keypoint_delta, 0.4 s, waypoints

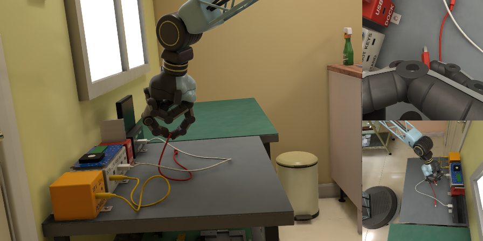R -59 226 980, -21 92 33, 96 13 25, 3, tips 0 -8 163, 30 -54 60, 0 18 174, -30 -55 59. Camera 1126, -2 20 98, 100 10 0

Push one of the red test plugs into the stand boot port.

R518492520456491443444499444t500505497i500501500m500489496r500500499
